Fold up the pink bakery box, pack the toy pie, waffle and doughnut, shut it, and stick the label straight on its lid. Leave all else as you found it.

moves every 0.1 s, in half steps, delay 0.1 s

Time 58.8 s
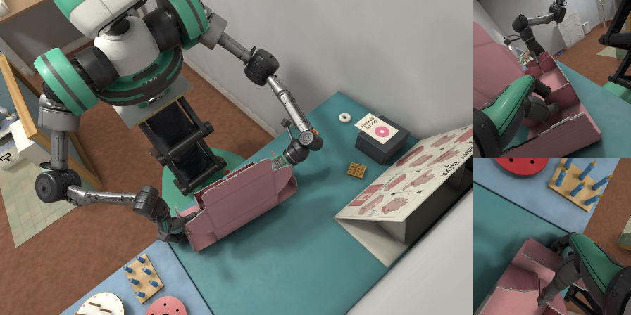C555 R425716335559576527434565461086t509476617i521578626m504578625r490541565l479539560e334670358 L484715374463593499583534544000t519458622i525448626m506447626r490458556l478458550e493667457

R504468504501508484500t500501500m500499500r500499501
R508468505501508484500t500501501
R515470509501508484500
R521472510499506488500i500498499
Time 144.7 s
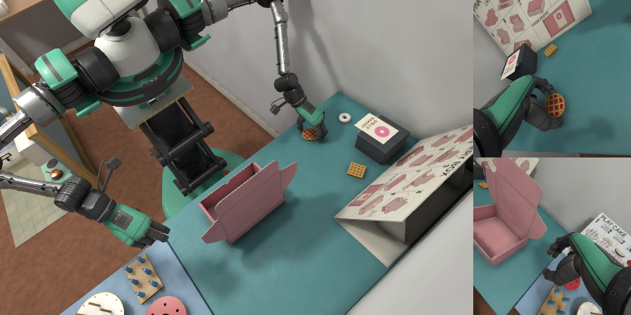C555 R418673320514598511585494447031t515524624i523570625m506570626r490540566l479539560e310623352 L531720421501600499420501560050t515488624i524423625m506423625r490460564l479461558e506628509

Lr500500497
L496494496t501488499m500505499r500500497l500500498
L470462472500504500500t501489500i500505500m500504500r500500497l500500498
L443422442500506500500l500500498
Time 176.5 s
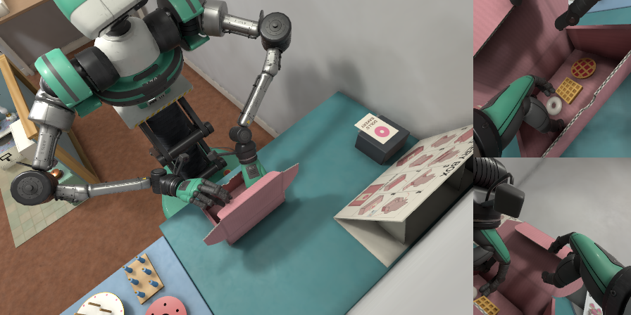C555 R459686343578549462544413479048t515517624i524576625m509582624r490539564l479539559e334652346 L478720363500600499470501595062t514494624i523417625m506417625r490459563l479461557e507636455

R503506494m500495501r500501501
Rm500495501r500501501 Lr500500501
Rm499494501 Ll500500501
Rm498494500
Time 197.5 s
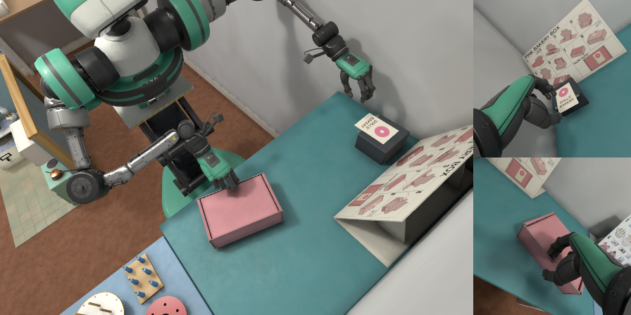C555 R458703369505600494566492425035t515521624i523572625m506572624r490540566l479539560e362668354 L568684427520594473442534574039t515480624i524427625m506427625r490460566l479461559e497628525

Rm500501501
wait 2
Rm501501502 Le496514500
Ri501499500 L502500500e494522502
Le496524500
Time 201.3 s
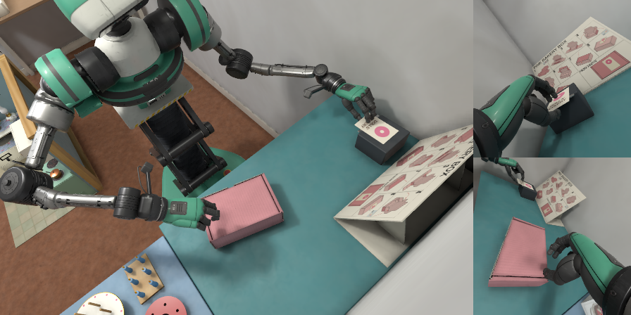C555 R446684331517598508598483498030t515524624i523569625m506569625r490540566l479539560e333646344 L575702417544569442459572555024t515473624i524434625m506434625r490460566l478461560e470689494

Lt500495500i500504500m500505500
hold
Lt500495500i500504500
Lt500496500i500504500m500505500
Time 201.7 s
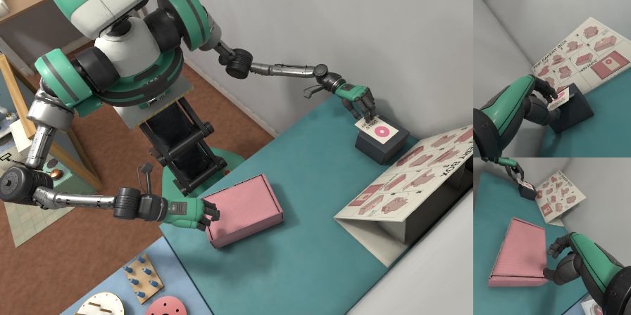C555 R446684331517598509598483498030t515524624i523569625m506569625r490540566l479539560e333646344 L575702417544569442459572555018t515470624i524436625m506438625r490460566l478461560e470689494

Lt500496500i500504500m500505500
Li500505500m500505500
Lt500496500i500505500m500505500
Lt500496500i500505500m500505500
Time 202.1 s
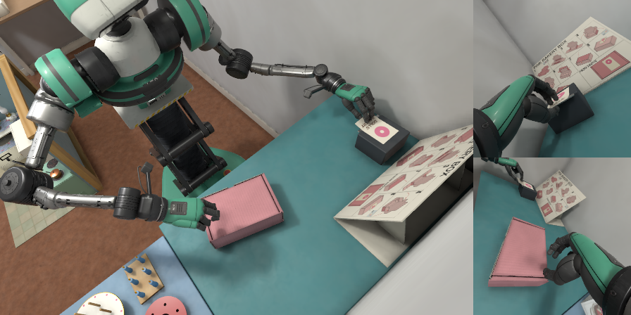C555 R446684331517598509598483498030t515524624i523569625m506569625r490540566l479539560e333646344 L575702417544569442459572555008t515465624i524441625m506443625r490460566l478461560e470689494

Lt500496500i500505500m500505500
Lt499500500i500505500m501500500
Lt500497499i499501500m500502499
Lt501491497i499503498m500505497r500500498l501500498
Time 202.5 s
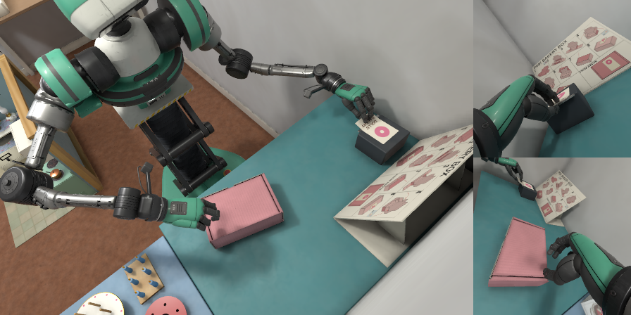C555 R446684331517598509598483498030t515524624i523569625m506569625r490540566l479539560e333646344 L575702417544569442459573555002t515463625i524446626m506446626r490460566l478461560e470689494

Lt501485495i498504497m499507496r500500497
Li499506497m499508496l501500497
Lm499509496r500500497l501500497
R500500500 L500502500i499507498r500500497
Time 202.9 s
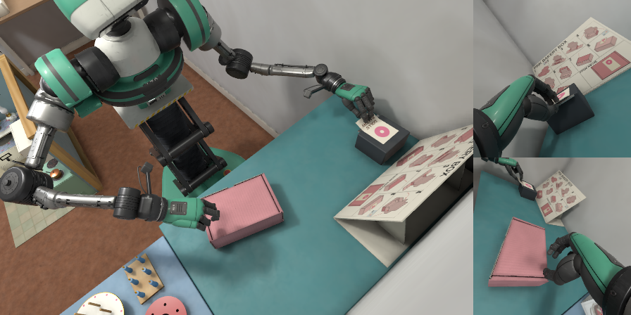C555 R446684331517598509598483498030t515524624i523569625m506569625r490540566l479539560e333646344 L575702417544569442459573555000t515460624i524446625m506446626r490460564l479461558e470689494

Lr500500497l501500498
Lr500500497l500500498
Ll500500498
L500500498t502489496m499509495r500499497l500500498
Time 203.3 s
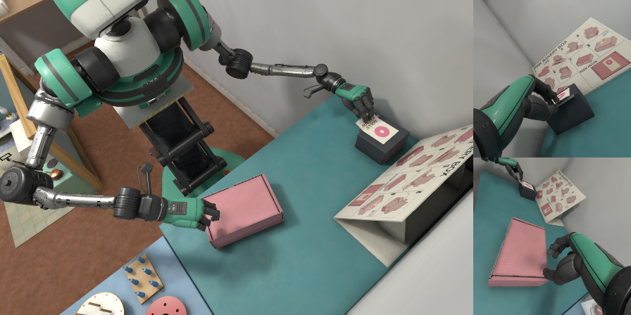C555 R446685331517598509598483498030t515524624i523569625m506569625r490540566l479539560e333646344 L575702417544569442459573555000t515460624i524447625m506447626r491460560l479461555e470689494

L502492496500498502500l500499498
L503482494500496502500
L505472492502498502500
L507458489m500507497r499499499l500499499
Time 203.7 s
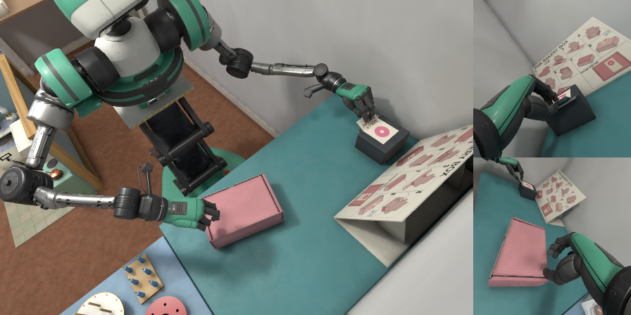C555 R446685331517598509598483498030t515524624i523569625m506569625r490540566l479539560e333646344 L575700416544569443458572555000t515459623i524448625m506448625r491459557l479460552e471688494

L511448487
L513442483
L514438481r500499499l500499499
L511440485
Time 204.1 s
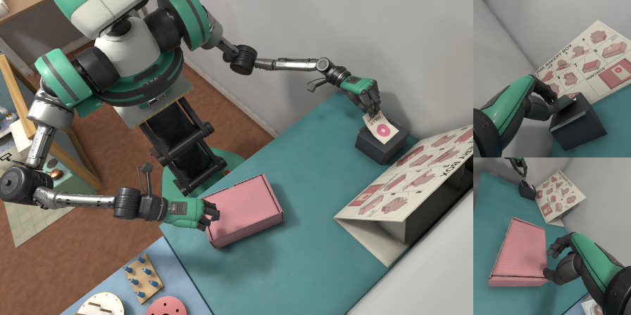C555 R446685331517598509598483498030t515524624i523569625m506569625r490540566l479539560e333646344 L577690413544570443457572555000t515459623i524448625m506448625r490459557l478459551e476685495

L507438491
L481448486
L439470467500504500500
L410488451500508500500
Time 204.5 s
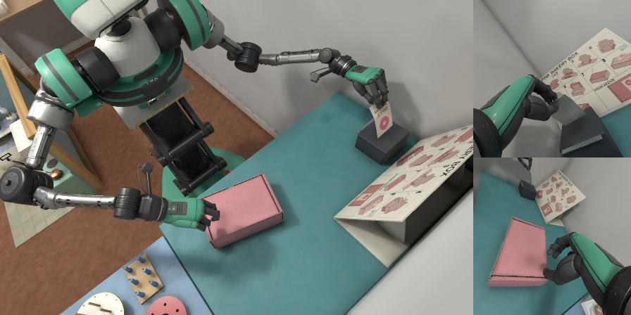C555 R446685331517598509598483498030t515524624i523569625m506569625r490540566l479539560e333646344 L578678410544570443457572555000t515459623i524448625m506448625r490458556l478458551e479683495

L401492448498508500500
L401492448498508500500e448532480
L401492448500508500500e448530474
L403492448500508500500e450524474
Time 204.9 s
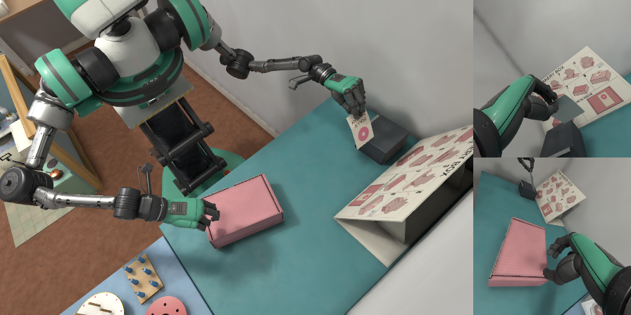C555 R446685331517598509598483498030t515524624i523569625m506569625r490540566l479539560e333646344 L557676399541569441460572557000t516459623i524448625m506448625r490458556l478458551e469689492

L401492448500508500500e450520474
L401492448500508500500e452516476
L403492448500508500500e465510489
L403496448500510500500e476506500
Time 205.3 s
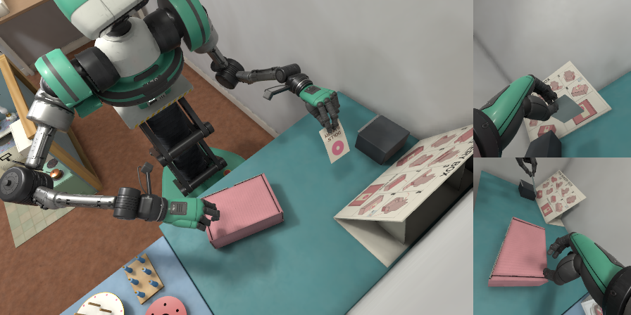C555 R446685331517598509598483498030t515524624i523569625m506569625r490540566l479539560e333646344 L536674388538569439464572559000t516459623i524448625m506448625r490458556l478458551e458694487

L401498448500510500500e487504507
L401500448500508500500e486504501
L401504448500508502500e488502497
L401504446500508502500e494500497
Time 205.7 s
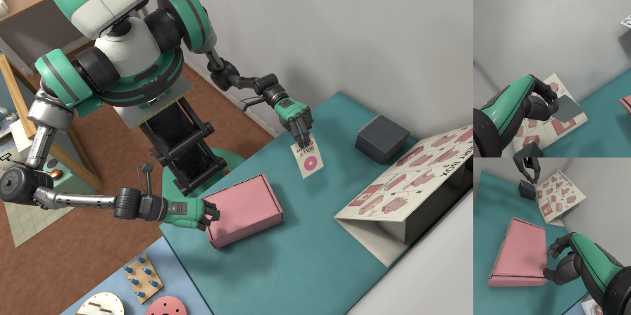C555 R446685331517598509598483498030t515524624i523569625m506569625r490540566l479539560e333646344 L515673376535569437467572561000t516459623i524448625m506448625r490458556l478458551e454695486

L403502448500508500500e501500494
L403502448500510500500e505500488
L401504448500510500500e509500483
L401504448500508500500e512498477
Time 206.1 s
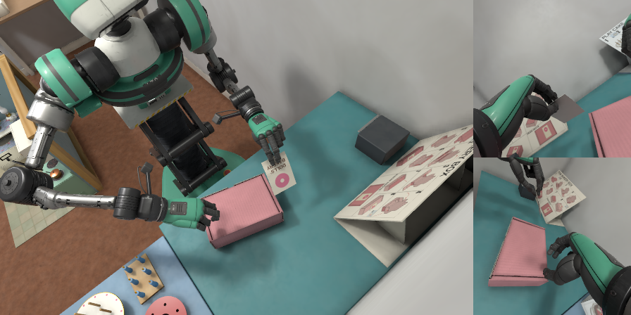C555 R446685331517598509598483498030t515524624i523569625m506569625r490540566l479539560e333646344 L494674364530570435471572563000t516459623i524448625m506448625r490458556l478458551e453696484

L401504448500508500500e514498471
L403504448500508500500e517496464
L408506449500508500500e523494460
L426516460498508500500e523494468
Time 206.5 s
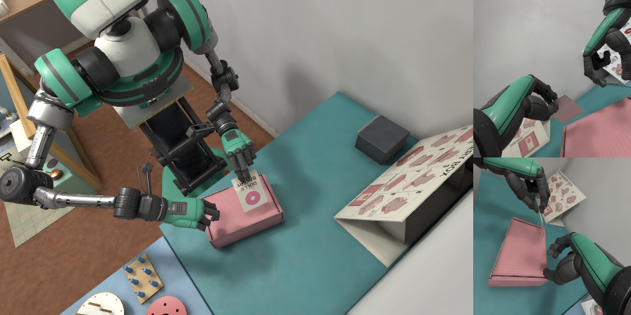C555 R446684331517598508598483498030t515524624i523569625m506569625r490540566l479539560e333646344 L473675353527570434474572565000t516459623i524448625m506449625r490458556l478458551e455695478

L458534471e511498485
L483542483e498500500
L494540495e491502509
R508500503498500502500 L497538506e488504519
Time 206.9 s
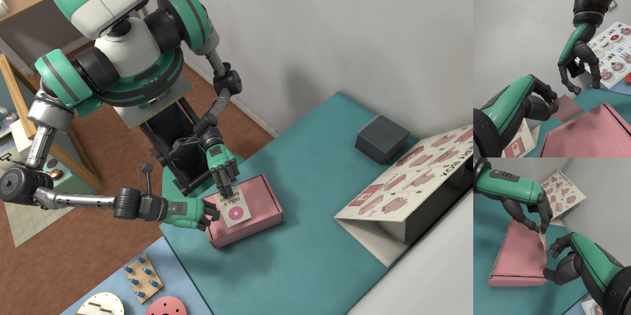C555 R446685331517598509598483498030t515524624i523569625m506569625r490540566l479539560e333646344 L462681346525569432477572565000t516459623i524448625m506449625r490458556l478458551e457695474

R527504510497500506500 L494536519m499507496r500499500e484506529
R541504513497500508500 L492536527e483504536
R545504514495498510500 L492536529e481504538
R543502514495498510500 L492536525e481502534
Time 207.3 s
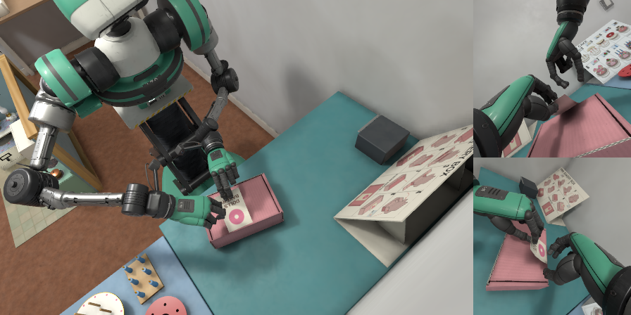C555 R451685333514599507599486499030t515524624i523569625m506569625r490540566l479539560e338646343 L460689349525569432477572565000t515459623i524448625m506449625r490457556l478458551e454696479

R541504515495500508500 L492536523e480502530
R543502514495500508500 L494532519502500500500e480500524
R543504514495500510500 L495528512e483500517
R533502511495500506500 L499518506
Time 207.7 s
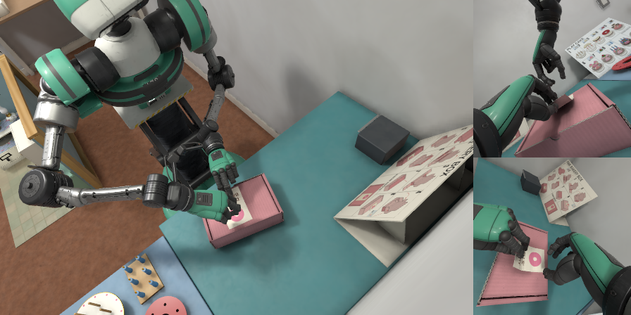C555 R460686336506600504600494500030t515524624i523569625m506569625r490540566l479539560e350647342 L459697354525569432477572565000t515459623i524448625m506449625r490457556l478458551e450696486

R514502505 L500510504
hold
R500498500 L498498500
hold
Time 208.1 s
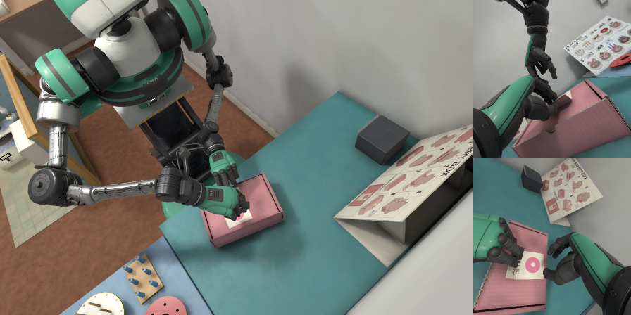C555 R464687337503600501600497500030t515524624i523569625m506569625r490540566l479539560e355646342 L459700355525570433477572566000t515459623i524448625m506449625r490457556l478458551e448696487

hold
hold
L500496500
hold
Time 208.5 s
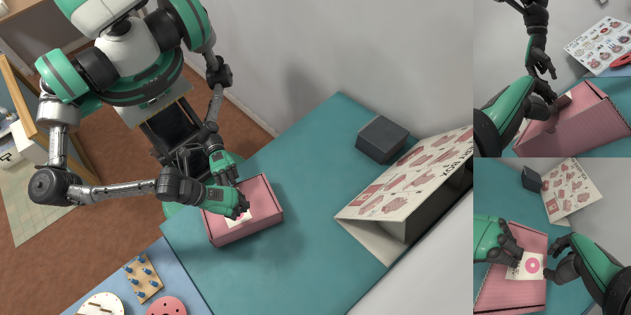C555 R464687337503600501600497500030t515524624i523569625m506569625r490540566l479539560e355646342 L458700355525570433477572566000t515459623i524448625m506449625r490457556l478458551e448696487

hold
hold
L502488498500504500500
L502476496500508500500
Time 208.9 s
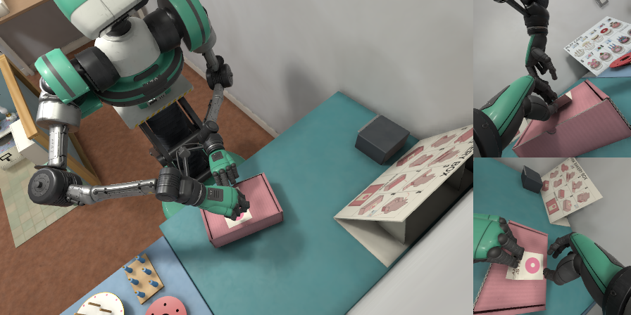C555 R464687337503600501600497500030t515524624i523569625m506569625r490540566l479539560e355646342 L458699355525570433477572566000t515459623i524448625m506449625r490457556l478458551e448696487

L501470494500510500500
L500474494500510500500
L496496504
L495520514
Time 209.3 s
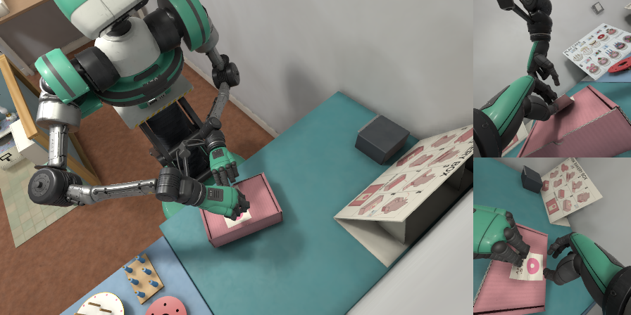C555 R464687337503600501600497500030t515524624i523569625m506569625r490540566l479539560e355646342 L459694353520570431481572567000t516459623i524447625m506449625r490457556l478458551e456695486

L495528516
L497524512
L499514506
hold
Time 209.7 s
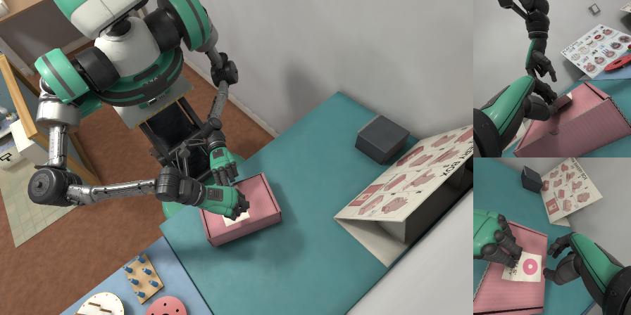C555 R464687337504600501600496500030t515524624i523569625m506569625r490540566l479539560e355646342 L458699356520570431481572567000t516459623i524447625m506449625r490457556l478458551e453695490

hold
L500500500
R498506502
R499544506500502500500
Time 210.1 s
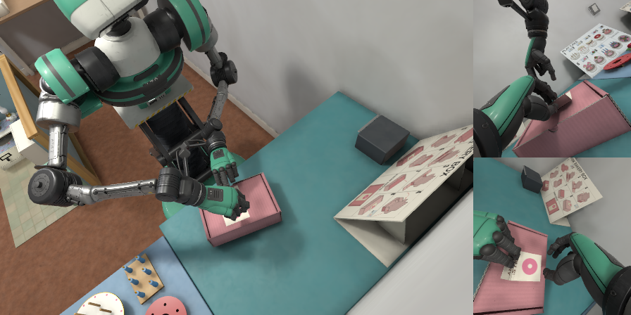C555 R464687337503600501600497500030t515524624i523569625m506569625r490540566l479539560e355646342 L458699356520570431481572567000t516459623i524447625m506449625r490457556l478458551e453695490

R499580508500504500500 Lt501491497i498506497
R499580508
R498558504
R500530500
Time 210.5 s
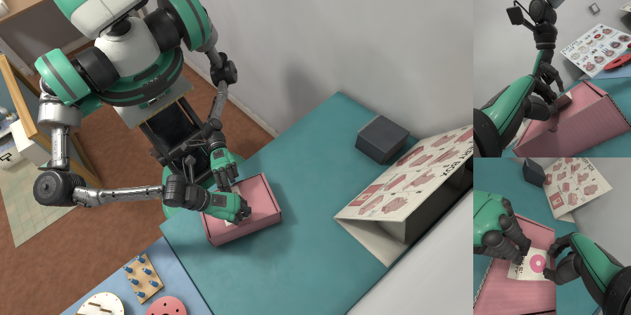C555 R464700338503600501600497498030t515524624i523569625m506569625r490540566l479539560e355651344 L458699356520570431481572567000t515459623i523447625m506449625r490457556l478458551e453695490

hold
hold
hold
Lt501493498i499504499m500505498
